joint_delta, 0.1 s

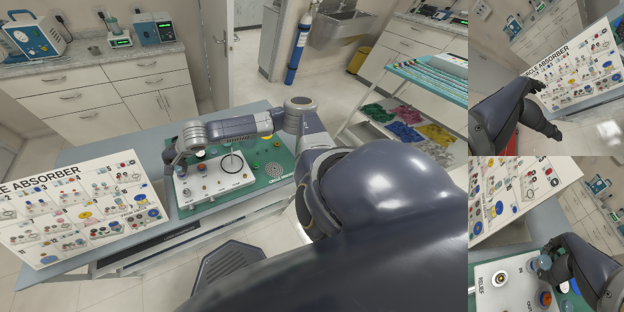R joints 33 76 -95 103 52 -59 42, 476 -13 117, 0 0 -100, 80 59 0, 29, tips 14 24 124, 24 67 126, 6 69 125, -10 42 56, -22 41 51. L joints -91 -67 146 124 83 -114 16, 319 371 309, 0 0 -100, -100 0 0, 96, tips 15 12 123, 21 -106 124, 4 -106 125, -13 -107 122, -28 -104 102. Torso joints 558. Base. Head -30 54. Camera 96 -36 629, 51 -30 -81, -50 -86 0

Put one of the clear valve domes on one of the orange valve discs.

R500496497499496503500485t501513497i499492498m500495499r500500500l500500500 B500500500
